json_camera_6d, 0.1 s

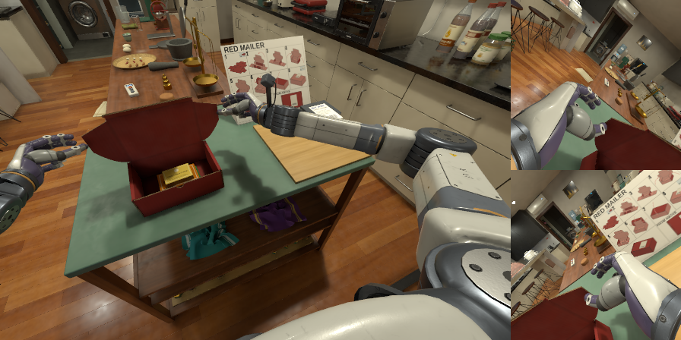R -97 -195 640, -96 8 28, 15 -72 68, 41, tips 15 19 125, 24 75 126, 6 75 125, -10 40 66, -22 39 60. L -452 -65 518, 46 -44 77, 88 35 -33, 37, tips 15 -21 125, 24 -73 125, 6 -72 125, -10 -40 66, -21 -39 59. Base. Camera 1288, 0 -69 -72
{"right": {"position": [-0.097, -0.195, 0.640], "rotation": [-0.256, -0.695, -0.672, 0.146, -0.715, 0.684], "gripper": 0.041, "thumb": [0.015, 0.019, 0.125], "index": [0.024, 0.075, 0.126], "middle": [0.006, 0.075, 0.125], "ring": [-0.010, 0.040, 0.066], "little": [-0.022, 0.039, 0.060]}, "left": {"position": [-0.452, -0.065, 0.518], "rotation": [0.125, -0.831, -0.542, 0.879, 0.346, -0.327], "gripper": 0.037, "thumb": [0.015, -0.021, 0.125], "index": [0.024, -0.073, 0.125], "middle": [0.006, -0.072, 0.125], "ring": [-0.010, -0.040, 0.066], "little": [-0.021, -0.039, 0.059]}, "base": [0.000, 0.000, 0.000]}

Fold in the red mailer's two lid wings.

{"right": {"position": [-0.097, -0.194, 0.640], "rotation": [-0.257, -0.694, -0.673, 0.145, -0.716, 0.683], "gripper": 0.041, "thumb": [0.015, 0.019, 0.125], "index": [0.024, 0.075, 0.126], "middle": [0.006, 0.075, 0.125], "ring": [-0.010, 0.040, 0.066], "little": [-0.021, 0.039, 0.060]}, "left": {"position": [-0.450, -0.066, 0.519], "rotation": [0.126, -0.831, -0.541, 0.880, 0.346, -0.326], "gripper": 0.036, "thumb": [0.015, -0.021, 0.125], "index": [0.024, -0.073, 0.125], "middle": [0.006, -0.072, 0.125], "ring": [-0.010, -0.040, 0.065], "little": [-0.021, -0.039, 0.059]}, "base": [0.000, 0.000, 0.000]}
